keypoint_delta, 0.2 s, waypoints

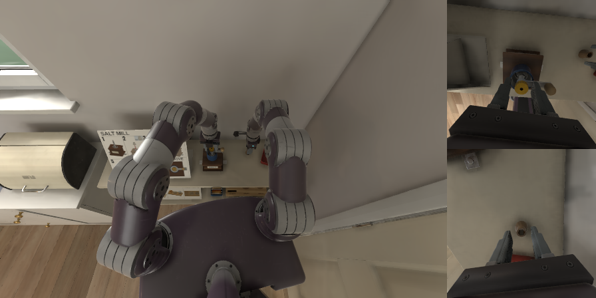R 154 853 520, 0 100 0, -1 0 100, 40. L -63 742 456, 0 100 -1, 100 0 -9, 42. Camera 1701, 0 85 52, 100 0 0

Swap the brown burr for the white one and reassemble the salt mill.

R500514499499501542500501463 L500477500500500499500500499
